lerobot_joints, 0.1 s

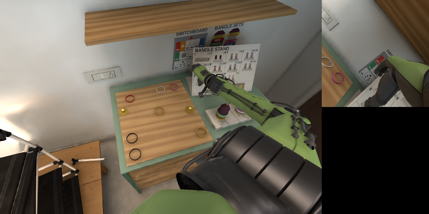R joints -11 60 80 -12 49, 510 -593 169, 45 -35 -82, 86 -8 50, 74, tips 15 2 125, 21 91 126, 4 91 125, -13 92 122. Torso joints 783. Base. Head -37 53. Camera 109 -45 750, 48 -36 -80, -60 -80 0
{"j1.pos": -10.7, "j2.pos": 59.7, "j3.pos": 79.9, "j4.pos": -12.0, "j5.pos": 48.9, "grip.pos": 77, "thumb_x.pos": 14.8, "thumb_y.pos": 2.1, "thumb_z.pos": 124.7, "index_x.pos": 21.0, "index_y.pos": 90.8, "index_z.pos": 125.6, "middle_x.pos": 4.0, "middle_y.pos": 91.1, "middle_z.pos": 125.1, "ring_x.pos": -12.7, "ring_y.pos": 92.0, "ring_z.pos": 121.6, "t1.pos": 782.8, "forward.pos": 0.0, "left.pos": 0.0, "turn_left.pos": 0.0, "pan.pos": -36.6, "tilt.pos": 53.1}

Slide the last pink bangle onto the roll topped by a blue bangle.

{"j1.pos": -1.3, "j2.pos": 52.5, "j3.pos": 79.6, "j4.pos": -24.2, "j5.pos": 44.7, "grip.pos": 77, "thumb_x.pos": 15.1, "thumb_y.pos": 1.7, "thumb_z.pos": 124.6, "index_x.pos": 20.9, "index_y.pos": 91.0, "index_z.pos": 125.5, "middle_x.pos": 4.1, "middle_y.pos": 91.3, "middle_z.pos": 125.1, "ring_x.pos": -12.6, "ring_y.pos": 92.2, "ring_z.pos": 121.6, "t1.pos": 782.8, "forward.pos": 0.0, "left.pos": 0.0, "turn_left.pos": 0.0, "pan.pos": -36.5, "tilt.pos": 53.1}
